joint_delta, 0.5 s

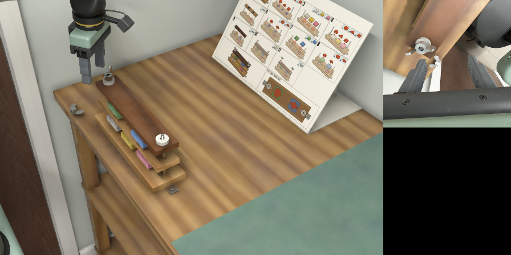R joints 2 8 27 104 0 70 74, 428 179 1001, -5 5 -100, -75 -66 0, 62. Torso joints 397. Camera 90 -766 1662, 41 64 -65, 84 -54 0

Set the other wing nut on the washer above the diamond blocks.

R456699601406519582266503
